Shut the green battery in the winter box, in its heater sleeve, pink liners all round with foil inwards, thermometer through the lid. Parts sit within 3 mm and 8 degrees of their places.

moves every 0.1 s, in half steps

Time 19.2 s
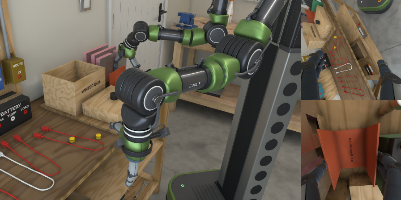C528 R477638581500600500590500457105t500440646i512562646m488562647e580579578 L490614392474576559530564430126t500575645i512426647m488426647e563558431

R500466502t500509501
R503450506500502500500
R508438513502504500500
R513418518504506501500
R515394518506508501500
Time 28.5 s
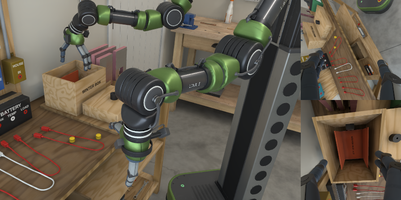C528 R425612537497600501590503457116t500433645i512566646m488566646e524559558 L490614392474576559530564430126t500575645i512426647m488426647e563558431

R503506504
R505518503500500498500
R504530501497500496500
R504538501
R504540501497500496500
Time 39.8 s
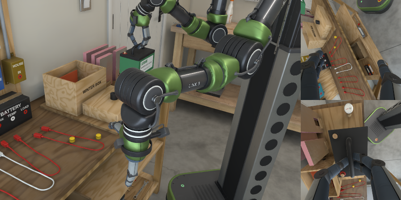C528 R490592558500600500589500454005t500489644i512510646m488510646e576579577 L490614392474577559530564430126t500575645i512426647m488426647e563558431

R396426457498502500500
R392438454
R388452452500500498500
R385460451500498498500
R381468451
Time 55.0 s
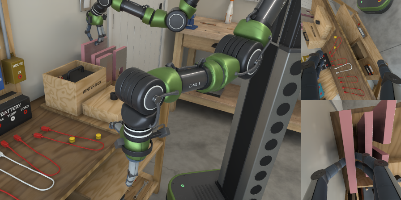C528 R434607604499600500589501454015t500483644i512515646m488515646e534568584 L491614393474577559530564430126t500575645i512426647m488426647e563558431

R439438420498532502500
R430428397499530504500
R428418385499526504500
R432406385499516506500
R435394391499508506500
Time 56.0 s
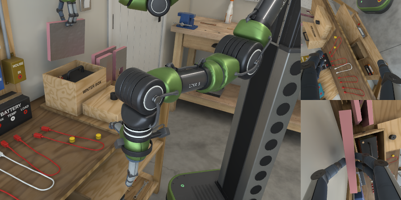C528 R412575561496600498583502444015t500483644i512515646m488515646e510548566 L490614392474577559530564430126t500575645i512426647m488426647e563558431

R503500384495470497500
R504510420495478497500
R503510453496486499500
R503506479
hold
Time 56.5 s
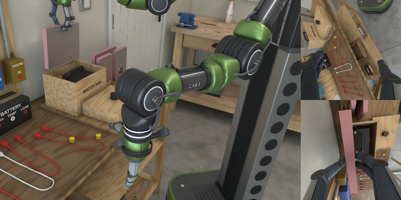C528 R412576544498600495590499457015t500483644i512515646m488515646e509546560 L490614392474576559530564430126t500575645i512426647m488426647e563558431

hold
hold
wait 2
R503498506
hold
hold
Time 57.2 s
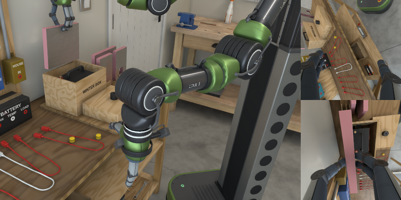C528 R412576544498600495590499457015t500483644i512515646m488515646e509546560 L490614392474576559530564430126t500575645i512426647m488426647e563558431

hold
hold
R502502502
R502508502
R504514501
R505520503
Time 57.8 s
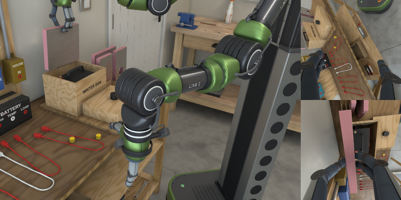C528 R412577544498600495590499457015t500483644i512515646m488515646e510546560 L490614392474576559530564430126t500575645i512426647m488426647e563558431

R505522503
R503520504
R503516508502500500500
R505512509
R505510507504500497500
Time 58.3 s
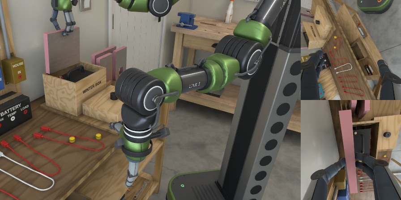C528 R413581545499600496590499457015t500483644i512515646m488515646e511547561 L490614392474576559530564430126t500575645i512426647m488426647e563558431

R502508502504500497500
R499510496506500497500
R499512494506500497500
R497516494506500499500
R495518495
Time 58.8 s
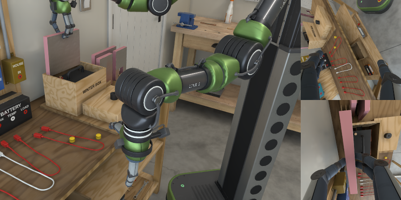C528 R412584544500600499590499457015t500483644i512515646m488515646e510546559 L490614392474576559530564430126t500575645i512426647m488426647e563558431

R495520497
R496520499502500502500
R498522502
R500522502
R502524502500500502500
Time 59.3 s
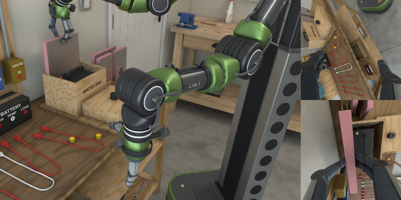C528 R411589543500600501590500457015t500483644i512515646m488515646e510546559 L490614392474576559530564430126t500575645i512426647m488426647e563558431

R502526502
R502522502
R502516502
R503510504
hold
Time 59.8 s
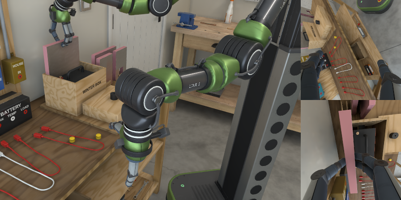C528 R411593543499600501590501457015t500483644i512515646m488515646e510547559 L490614392474576559530564430126t500575645i512426647m488426647e563558431

hold
hold
R502498502
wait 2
R502502502
R502512502
R502526502
R503544504
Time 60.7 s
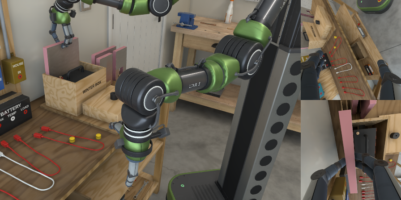C528 R411594543499600501590501457015t500483644i512515646m488515646e511547559 L490614392474576559530564430126t500575645i512426647m488426647e563558431

R503558504
R503566504500500502500
R503562504
R502552502
R502542502
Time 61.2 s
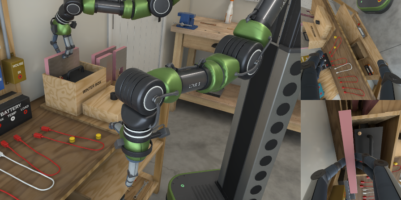C528 R411607543499600501590501457015t500483644i512515646m488515646e511547559 L490614392474576559530564430126t500575645i512426647m488426647e563558431

R502534502
R504530501
R504528501
R502526502
R503522504
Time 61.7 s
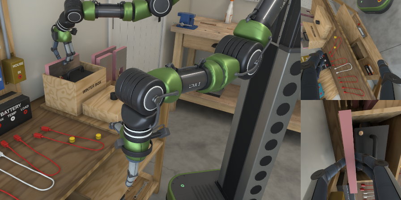C528 R411613543499600501590501457015t500483644i512515646m488515646e511547559 L490614392474576559530564430126t500575645i512426647m488426647e563558431

R503518504
R503514504
R502510502
hold
hold
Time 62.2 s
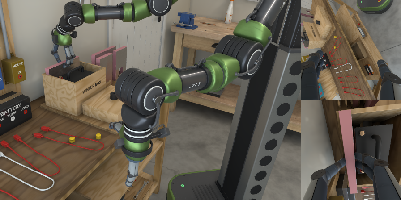C528 R411616543499600501590502457015t500483644i512515646m488515646e510546559 L490614392474576559530564430126t500575645i512426647m488426647e563558431

hold
hold
Rt500505498i500495498m500495498
Rt500499500i500499500m500499500
R503500504500500498500t500499500i500502500m500502500
Rt500498500i500503500m500503500
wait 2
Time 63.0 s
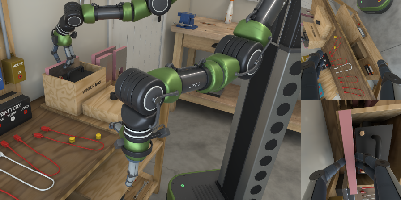C528 R411617543500600501590501457021t500480645i512518646m488518646e510546559 L490614392474576559530564430126t500575645i512426647m488426647e563558431

R502494502i500502500m500502500
R504488501i500502500
R504476501t500499501m500502501
R504458501
R504448501i500501500m500501500
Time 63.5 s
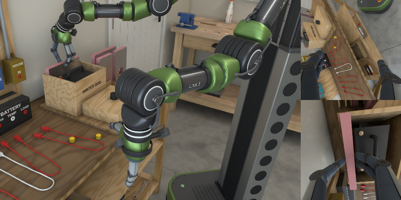C528 R411613543499600501590501457024t500479645i512520646m488520647e510546559 L490614392474576559530564430126t500575645i512426647m488426647e563558431

R508448497504498499500
R522458485512492496500
R541468465525482492500
R571478445539472488500
R598488426552462484500
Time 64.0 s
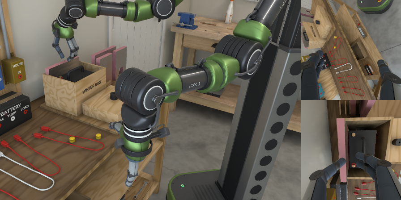C528 R418606537503599515594502467025t500479646i512520646m488520646e513548555 L490614392475577559530564430126t500575645i512426647m488426647e563558431

R619492415562456483500
R628492408568452484500
R622490413565452488500
R609490421560454493500
R586492440546464495500
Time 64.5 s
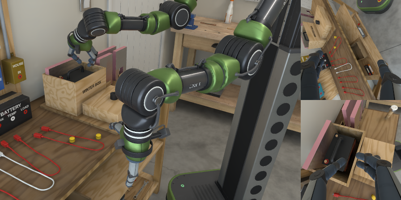C528 R441604521499583556600502499025t500479646i512520646m488520646e528555542 L491614392474576559530564430126t500575645i512426647m488426647e563558431

R559494463530476497500
R533496481516488500500
R515498494508494499500
R506500499
hold
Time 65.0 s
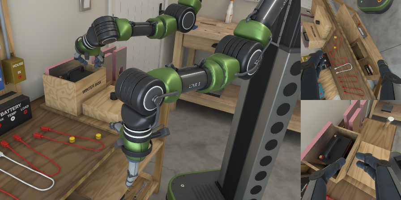C528 R446603517495576564600500508025t500479646i512520646m488520646e533557539 L490614392474576559530564430126t500575645i512426647m488426647e563558431

hold
B500500495
B501500482
B502500464
B502500449
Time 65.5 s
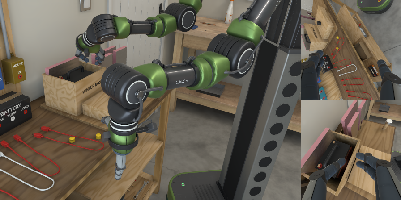C528 R446603528499576565600500501025t500479646i512520646m488520646e533557543 L481614401478576561525565428126t500575645i512426647m488426647e558558434

B503500440
B503499438
B503499444
B502500457
B501500476
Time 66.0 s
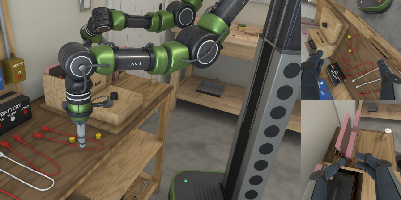C528 R447604561512577563598500482025t500479646i512520646m488520646e536557558 L457614429491577564511564424126t500575645i512426647m488426647e538558446

R506496497 B501500487
B505499482
B511497465
B516495449
B518494439
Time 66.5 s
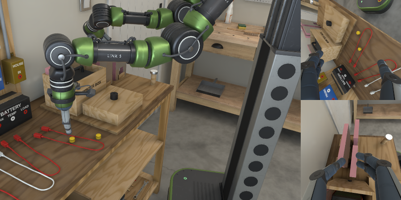C528 R447603580519576562596500470025t500479646i512520646m488520646e535557567 L442614448498576565502565424126t500575645i512426647m488426647e526558455

B518495438
B516495445
B512497459
B507498477
hold
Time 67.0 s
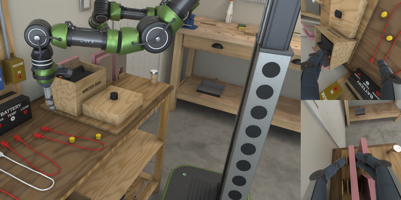C528 R450604607528577558590500456025t500479646i512520646m488520646e536557582 L425614477508577564491564424126t500575645i512426647m488426647e508558473

hold
hold
hold
hold
hold
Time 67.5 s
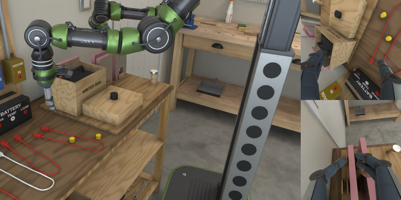C528 R450603606528576558590500456025t500479646i512520646m488520646e536557582 L425614476508576564491564424126t500575645i512426647m488426647e507558473

hold
hold
hold
hold
hold
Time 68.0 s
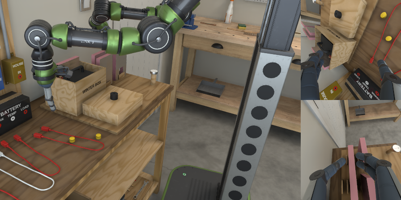C528 R450603606528576558590500456025t500479646i512520646m488520646e536557582 L425614476508576564491564424126t500575645i512426647m488426647e507558473

hold
R502502502
R502508500
R502520498
R501532496
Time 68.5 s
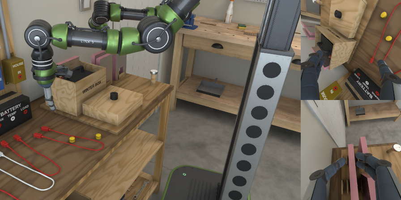C528 R450605606528576558590500456025t500479646i512520646m488520646e536557582 L425614476508576564491564424126t500575645i512426647m488426647e507558473

R501538496
R502538498
R502538498
R502538500
R502540500
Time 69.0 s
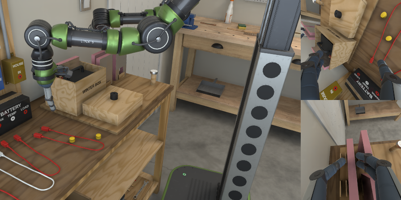C528 R449613605528576558590500456025t500479646i512520646m488520646e534555581 L425614476508576564491564424126t500575645i512426647m488426647e507558473

R502540502
R504534501
R502522502
R502510502
hold
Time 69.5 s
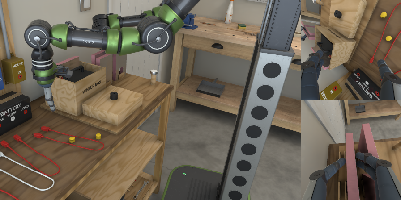C528 R449619605528576558590500456025t500479646i512520646m488520646e532554581 L425614476508576564491564424126t500575645i512426647m488426647e507558473

R504500501
hold
hold
Rt500505500i500496500m500496500
hold
Rt500505500i500496500m500496500
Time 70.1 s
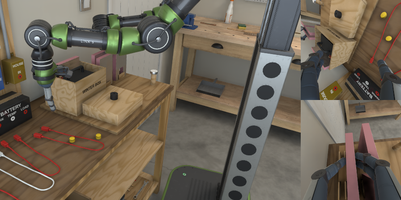C528 R450619605528576558590500456018t500482646i512517646m488517647e533554581 L425614476508576564491564424126t500575645i512426647m488426647e507558473

Rt500501500i500496500m500495500
Rt500503499i500499500m500498500
Rt500508497i500496498m500495498
Rt500513495i500492497m500492497
Rt500513494m500491496
R502496502t500513495i500490497m500490496
R502490502
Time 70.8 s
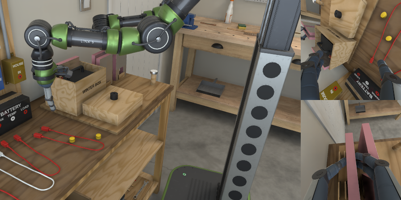C528 R450619605528576558590500456015t500485645i512517646m488517646e533554581 L425614476508576564491564424126t500575645i512426647m488426647e507558473

R502478502
R504462501
R504450501
R504444501
R498438502500504500500
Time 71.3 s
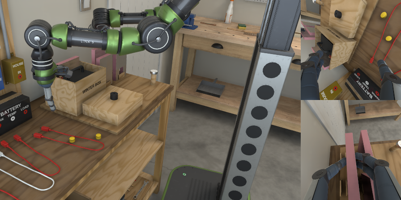C528 R450611605528577558590500456015t500484645i512516646m488516646e534556581 L425614476508576564491564424126t500575645i512426647m488426647e507558473

R493430505502510500500
R485412506504518499500
R477386510506526497500
R475362508505532495500
R477344506505536495500
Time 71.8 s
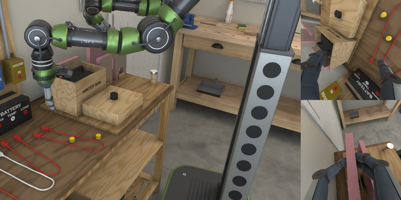C528 R445591606537574555583500444015t500484645i512516646m488516646e527548580 L425614476508576564491564424126t500575645i512426647m488426647e507558473

R482334503506538497500
R487330496506540497500
R493332483504544499500
R500338462500548502500
R506374430493550507500
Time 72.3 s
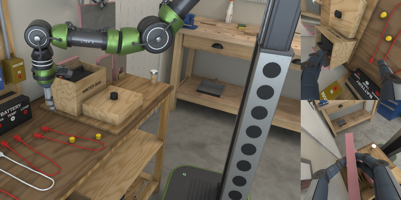C528 R443559603553573543563501422015t500484645i512516646m488516646e512527579 L425614476508576564491564424126t500575645i512426647m488426647e508558473

R508434396482552515500
R507496372473552524500
R504542364466552529500
R499566363463552534500
R493572363459556537500
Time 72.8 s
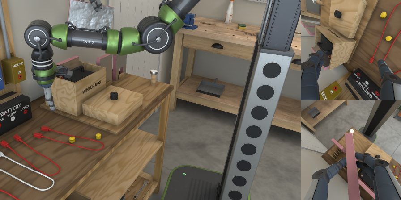C528 R442561576548587509532492406015t500484645i512516646m488516646e507510573 L425614476508576564491564424126t500575645i512426647m488426647e508558473

R490568366457562535500
R486558369456566531500
R485546375457570525500
R486536381458574518500
R486530391461576512500
